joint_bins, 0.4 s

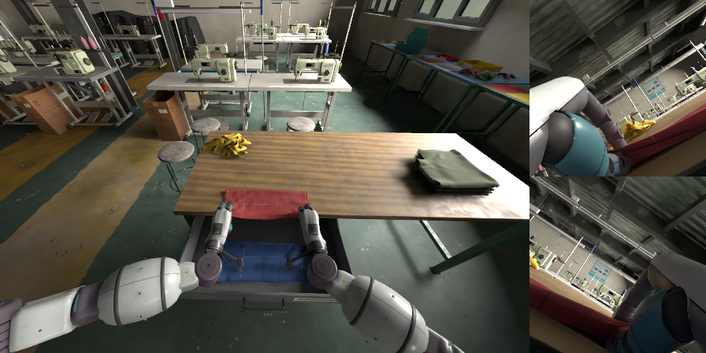R joints 19 41 -44 118 -63 -51 93, 609 -161 822, 78 -1 -63, 63 -1 78, 0, tips 20 50 154, 28 68 155, 5 65 155. L joints 45 51 -76 117 -60 -68 107, 614 152 823, 79 -2 -61, -61 1 -79, 0, tips 23 -53 152, 30 -72 153, 5 -64 154. Torso joints 502. Base. Head 0 45. Camera 183 0 1472, 71 0 -71, 0 -100 0

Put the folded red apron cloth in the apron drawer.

130 130 129 133 139 126 119 0 128 128 128 128 128 127 128 127 127 133 130 126 133 137 127 123 0 128 128 128 128 128 128 128 128 128 128 128 128 128 128 128
